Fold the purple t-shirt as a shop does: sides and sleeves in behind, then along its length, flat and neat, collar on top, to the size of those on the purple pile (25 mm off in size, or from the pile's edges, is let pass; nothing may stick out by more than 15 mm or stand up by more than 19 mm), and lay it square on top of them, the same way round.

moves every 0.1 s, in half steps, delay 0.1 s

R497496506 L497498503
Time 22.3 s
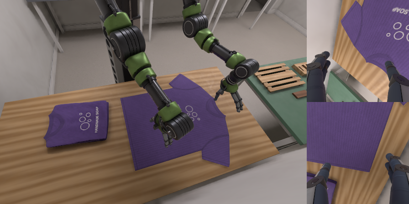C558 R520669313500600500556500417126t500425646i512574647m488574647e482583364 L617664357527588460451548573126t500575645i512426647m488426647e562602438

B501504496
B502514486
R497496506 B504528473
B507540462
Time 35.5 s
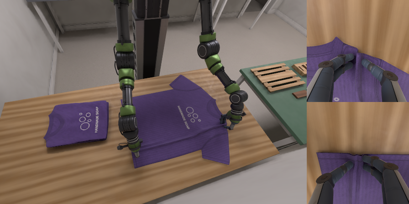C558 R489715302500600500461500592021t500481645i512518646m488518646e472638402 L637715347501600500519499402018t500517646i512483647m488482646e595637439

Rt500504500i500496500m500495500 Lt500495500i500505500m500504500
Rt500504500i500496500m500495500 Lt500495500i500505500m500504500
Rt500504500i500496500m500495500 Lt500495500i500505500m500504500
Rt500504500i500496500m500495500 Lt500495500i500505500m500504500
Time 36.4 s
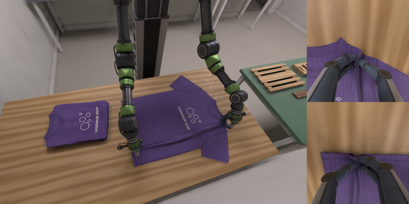C558 R489715302500600500461500592004t500489646i512511647m488509647e472638402 L637715347501600500519499402002t500509646i512491648m488489647e595637439

Rt500500499i500494499m500498499 Lm500507499
Ri500493499 Lm500507499
Ri500493499 Lt500493497i500506498m500505498
Lt500481490i500516493m500514493
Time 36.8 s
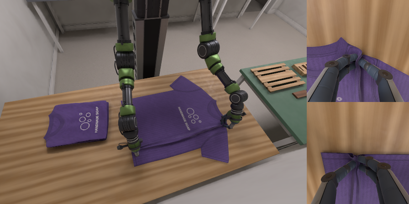C558 R489715302500600500461500592004t500487646i512507647m488508647e472638402 L637715347501600500518500402001t500510646i512491647m488492648e595637439

Rt500512495i500491496m500490496 Lt500471482i500524488m500522488
Rt500524487i500483490m500481490 Lt500468479i500526485m500525486
Rt500532480i500476485m500474485 Li500525486
Rm500475486 Lt500470481
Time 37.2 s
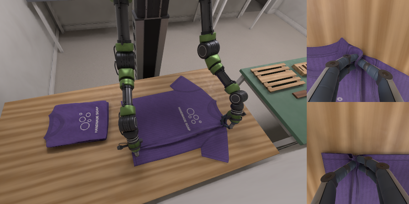C558 R489715302500600500461500592001t500488645i512506647m488507647e472638402 L637715347501600500518500402000t500507645i512493647m488493646e595637439

hold
Rt500530482
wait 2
R499500502 L500502504
R499496502 L500496504
R499488502 L501490503
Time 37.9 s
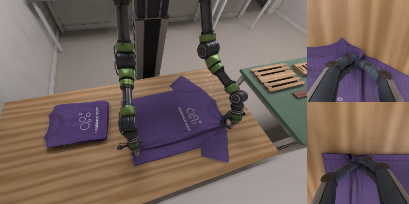C558 R489715302500600500461500592000t500489645i512505646m488507646e472638402 L637715347501600500518500402000t500507645i512493646m488493646e595637439

R499480502 L501482503
R498472503 L499472502
R498468503 L498466503
R498466503 L498464503
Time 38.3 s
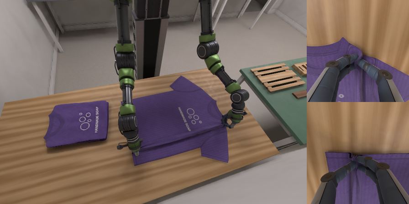C558 R489711302500600500461500592000t500489645i512505646m488507646e471639403 L637712347501600500519500402000t500507645i512493646m488493646e595638440

R499466502 L501466503
R499466502 L502466501
R499466502 L502466501
R497466501 L501464503
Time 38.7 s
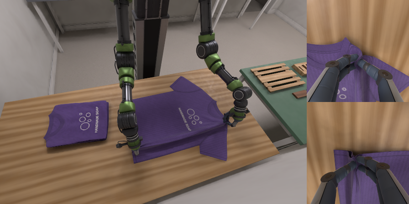C558 R489705302500600500461500592000t500489645i512505646m488507646e471639404 L638706347501600500519500402000t500507645i512493646m488493646e594639441

R497466501 L500466504
R497468501 L499468502
R499472502 L499474502
R499478502 L500480500
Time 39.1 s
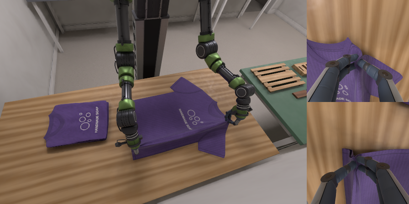C558 R488700302500600500461500592000t500489645i512505646m488507646e471640405 L638700348501600500519500402000t500507645i512493646m488493646e594639442

R499486502 L502484501
R499490502
hold
hold
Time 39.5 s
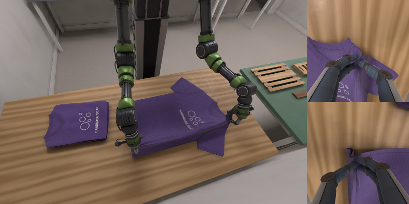C558 R488697302500600500461500592000t500489645i512505646m488507646e471640405 L638698347501600500518500402000t500507645i512493646m488493646e594639442

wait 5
L498496503
R499490502e501488494 L498490503e503490495
R499478502e501476494 L499478502e503476495
R499462502e501460494 L499462502e503460495
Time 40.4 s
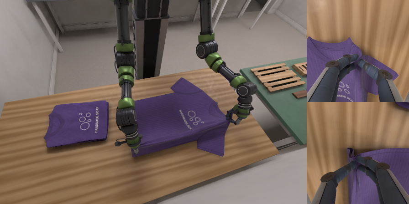C558 R488696302500600500461500592000t500489645i512505646m488507646e471639405 L638697347501600500519500402000t500507645i512493646m488493646e594639442

R499450502e501450494 L499448502e503450495
R499438502e501446494 L499438502e503446495
R499438502e501446494 L501438503e503446495
R499442502e501446494 L501442503e503446495
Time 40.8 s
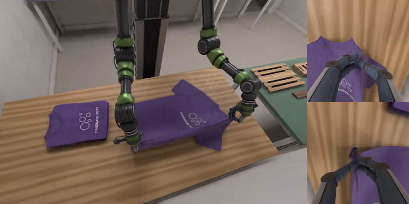C558 R488686302500600500461500592000t500489645i512505646m488507646e471629405 L638686347501600500518500402000t500507645i512493646m488493646e594629442

R499444502e501446494 L501446503e503446495
R499446502e501446494 L499448502e503446495
R499448502e501446494 L499448502e503446495
R499450502e501446494 L499450502e503446495
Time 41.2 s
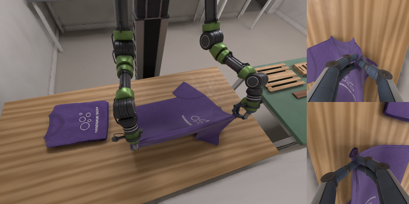C558 R488677302500600500461500592000t500489645i512505646m488507646e471622405 L638677347501600500519500402000t500507645i512493646m488493646e594622442

R499448502e501446494 L499448502e503446495
R499448502e501446494 L501448503e503446495
R499448502e501446494 L501448503e503446495
R500450504e501446494 L500448504e503446495
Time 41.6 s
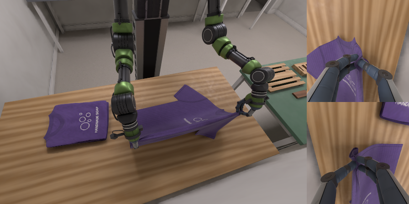C558 R488668302500600500461500592000t500489645i512505646m488507646e471613405 L638668347501600500518500402000t500507645i512493646m488493646e594613442

R500454504e501446494 L498454503e503446495
R498464503e501452494 L498464503e503450495
R499480502 L499480502
hold
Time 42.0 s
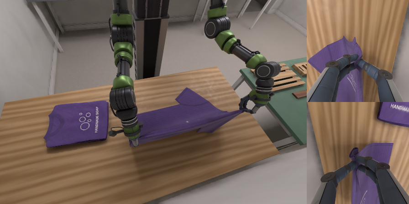C558 R488661302500600500461500592000t500489645i512505646m488507646e471604405 L638661347501600500518500402000t500507645i512493646m488493646e594604442

hold
R499496502
hold
hold
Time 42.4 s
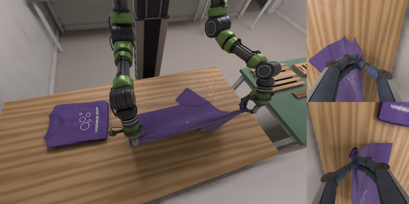C558 R488661302500600500461500592000t500489645i512505646m488507646e471603405 L638661347501600500518500402000t500507645i512493646m488493646e594602442

hold
hold
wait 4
R500492500 L499492502
R500486500498500499500 L500488500497500501500
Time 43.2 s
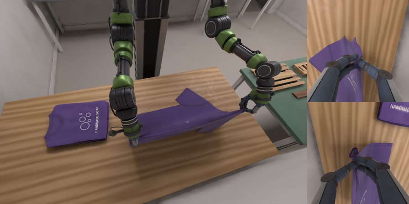C558 R488660302500600500461500592000t500489645i512505646m488507646e471603405 L638661347501600500518500402000t500507645i512493646m488493646e594602442

R500480496497500498500 L502480497496500500500
R500474496494500499500 L503474495494500499500
R502466492492500498500 L504466493492500498500
R503460490490500497500 L503460490490500497500
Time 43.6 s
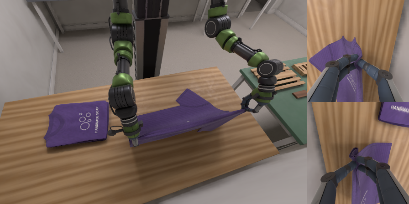C558 R489657301501600497461503592000t500489645i512505646m488507646e471603405 L638657346501600497518497402000t500507645i512493646m488493646e594602442

R503454486489500496500 L504454489489500496500
R504450484487500495500 L504450484487500495500
R504446484486500497500 L505446482487500495500
R505446482486500497500 L505444482486500497500
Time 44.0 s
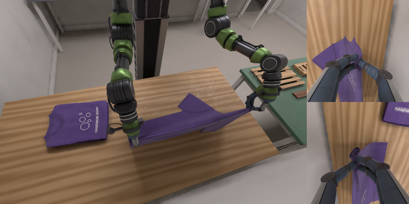C558 R490649298503599490461510592000t500489645i512505646m488507646e471603405 L639649343504599490518490402000t500507645i512493646m488493646e594603443

R505446482486500497500 L507444483486500497500
R503446481487500495500 L507446483488500498500
R503446481489500496500i500477487 L506446481489500496500
R504446480489500496500 L506446481489500496500
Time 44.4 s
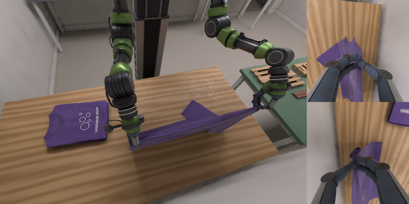C558 R491638293506598481461520590000t500489645i512505646m488507646e471603405 L640638339506598481518480404000t500507645i512493646m488493646e594602442

R506444481487500495500 L506446481487500495500
R506446481486500497500 L506446481486500497500
R506446481486500497500 L506446481484500496500
R506446481486500497500 L506448481484500496500
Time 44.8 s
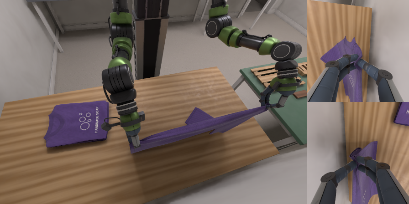C558 R492629289508596473462528588000t500489645i512505646m488506646e471602403 L642629334508596473517472406000t500507645i512493646m488493646e595601441

R506448481485500494500 L506448481485500494500
R504448480485500494500 L506448481486500497500t500471481
R504448480487500495500 L506446481486500497500
R505446478486500497500 L507446479486500497500
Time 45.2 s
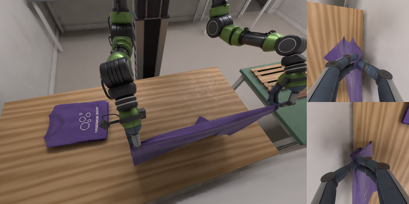C558 R493620285511593465463536586000t500489645i512505646m488506646e471601402 L643621331511593465516464408000t500507644i512493646m488493646e595601440

R507446479486500497500 L507448479487500495500
R507448479486500497500 L507448479487500495500
R507448479485500494500 L505448478484500496500
R505448478485500494500 L505446478484500496500
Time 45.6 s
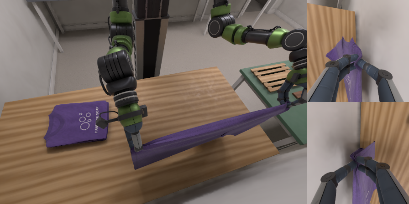C558 R495610280514589457464545582000t500489645i512505646m488506646e472599399 L644610325513589457515455412000t500507644i512493646m488493646e597599437

R506448476484500496500 L506448476484500496500
R506450476484500496500 L506448476484500496500
R508450477484500496500 L506450476484500496500
R507450474484500496500 L509450475484500496500
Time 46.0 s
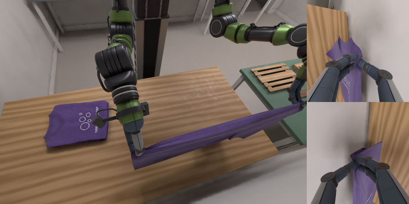C558 R496602276516585449465553577000t500489645i512505646m488506646e472598398 L646602321515585449514447416000t500507644i512493646m488493646e597597436

R507450474484500496500 L509452475485500494500
R507452474487500495500 L509452475487500495500
R508452473487500495500 L508450473486500497500
R508452473487500495500 L508452473486500497500
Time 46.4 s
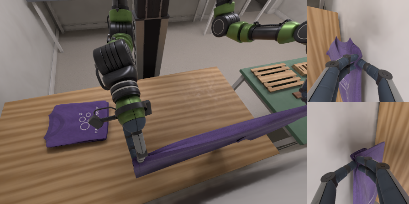C558 R498593270518579442467560572000t500489645i512505646m488506646e472595395 L647593315518579442512440421000t500507644i512493646m488493646e599595433

R507458474488500498500 L507458474489500496500
R506462476488500498500 L506462476489500496500
R506468481490500497500 L506468481489498496500
R504474484490500497500 L504474484490500497500
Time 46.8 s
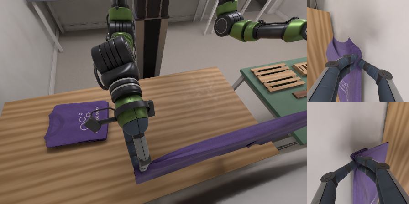C558 R500586265520575436468566568000t500489645i512505646m488506646e473592391 L649586310520574436511434426000t500507644i512493646m488493646e600592430

R504478489492500498500 L504480489492500498500
R502486492494500499500 L502484492494500499500
R500490496497500498500
hold
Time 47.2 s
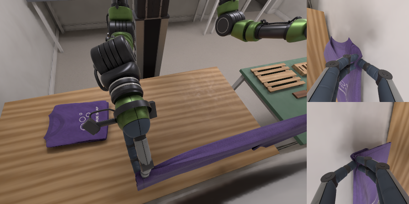C558 R501583262521571433469570565000t500489645i512505646m488506646e473591389 L650583307521571433510430429000t500507644i512493646m488493646e600590428

hold
hold
hold
hold
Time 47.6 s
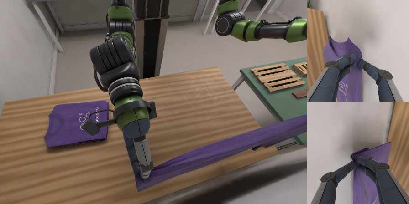C558 R500582262521571433469570564000t500489645i512505646m488506646e473591389 L650583307521571433510430429000t500507644i512493646m488493646e600590428

R500498504
hold
hold
hold
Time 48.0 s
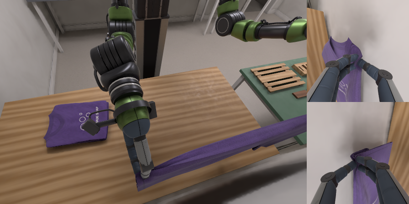C558 R501582262521571433469570564000t500489645i512505646m488506646e473591389 L650583307521571433510430429000t500507644i512493646m488493646e600590428

hold
hold
hold
hold
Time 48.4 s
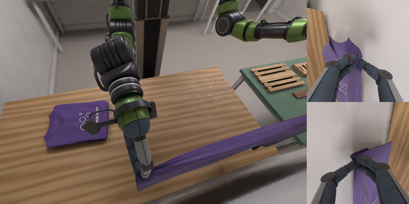C558 R501582262521571433469570564000t500489645i512505646m488506646e473591389 L650583307521571433510430429000t500507644i512493646m488493646e600590428

hold
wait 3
R496500507 L499500506
R496502511 L497502510
R493506517502500501500 L496504516502500501500
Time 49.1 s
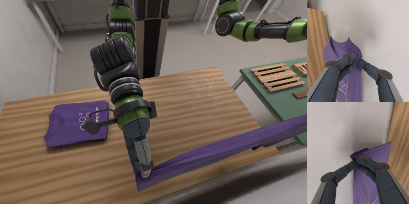C558 R500583262521571433469570564000t500489645i512505646m488506646e473591390 L650583307521571433510430429000t500507644i512493646m488493646e600591429

R493508521 L495506522
R491510525503500502500 L493510526503500502500
R491514529503500502500 L492516530504500500500
R491520534506500501500 L491520534504500500500
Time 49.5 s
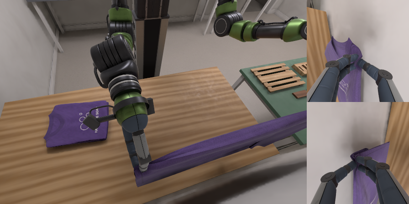C558 R499585265521572434469569566000t500489645i512505646m488506646e473593392 L649585311520572434511431428000t500507644i512493646m488493646e600592430

R489524537506500501500 L489524537506500501500
R488524539 L488524539
R488528539503500502500 L489526540505500503500
R488526539503500502500 L489528540
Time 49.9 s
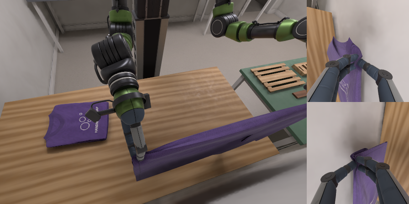C558 R497589272520575436468566568000t500489645i512505646m488506646e472597396 L647590317520575436511434426000t500507644i512493646m488493646e598596435

R488526539506500501500 L489526540503500502500
R488528539506500501500 L488528539506500501500
R489528537506500501500 L489526537508500502500
R489530537508500502500 L489528537508500502500
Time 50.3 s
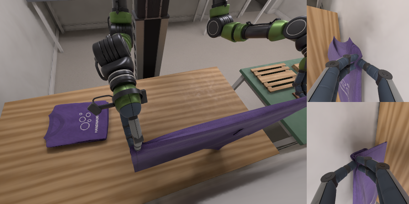C558 R495596279519577439467563570000t500489645i512505646m488506646e470602403 L645596325519577439512437423000t500507644i512493646m488493646e595601441

R489528537508500502500 L489528537508500502500
R489530537508500502500 L489530537508500502500
R489528537507500504500 L489530537508500502500
R489530537507500504500 L489530537
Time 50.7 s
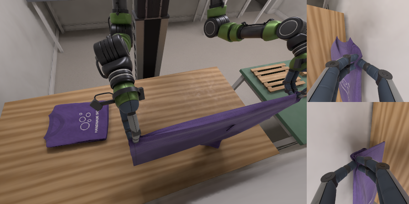C558 R493601286518580443466559573000t500489645i512505646m488506646e470605408 L643602331518581443513441420000t500507644i512493646m488493646e593604445

R488528534508500502500 L490530535505500503500
R488530534506500501500 L491530536505500503500
R488530534506500501500 L491530536508500502500
R489532537505500503500 L490530535508500502500
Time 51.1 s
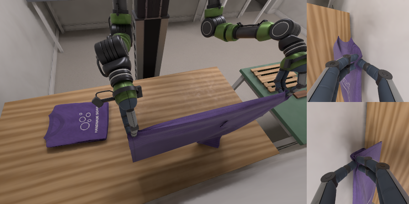C558 R491606291517583446466556575000t500489645i512505646m488506646e469607412 L641607336517582446514444418000t500507644i512493646m488493646e591607449

R490530535505500503500 L490530535506500501500
R490530535506500501500 L490532535505500503500
R488530534506500501500 L490530535505500503500
R488532534508500502500 L490530535506500501500
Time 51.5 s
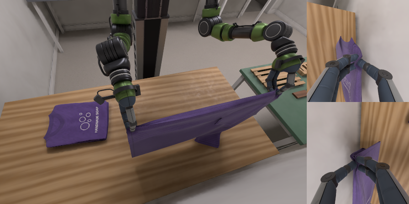C558 R490612297516585449465553577000t500489645i512505646m488506646e468609418 L639613343515585449514447416000t500507644i512493646m488493646e589609454

R490532535508500502500 L490530535506500501500
R490530535506500501500 L490532535508500502500
R490530535505500503500 L490530535
R490532535505500503500 L490532535506500501500
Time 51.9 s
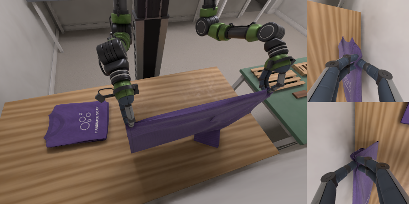C558 R488619303515587453464549579000t500489645i512505646m488506646e467611423 L637619349514587453515451414000t500507644i512493646m488493646e587611459

R488532534508500502500 L490532535506500501500
R488530534508502502500 L490530535508500502500
R488530534508500502500 L490530535507500504500
R490532535505500503500 L491530536507500504500
